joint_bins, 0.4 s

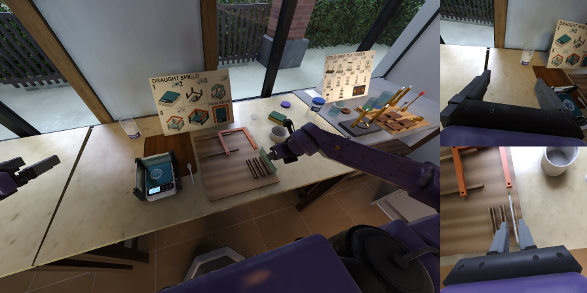R joints 86 98 95 140 49 85 20, 416 -334 113, 43 0 -90, 1 -100 0, 23. L joints 154 0 -46 122 130 -74 69, 523 442 231, 89 -19 -42, -21 -98 0, 94. Torso joints 640. Base. Head -16 49. Camera 124 -21 593, 63 -18 -75, -28 -96 0

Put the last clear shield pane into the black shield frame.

119 114 112 114 116 108 141 62 128 128 128 128 128 128 128 255 128 128 128 128 128 128
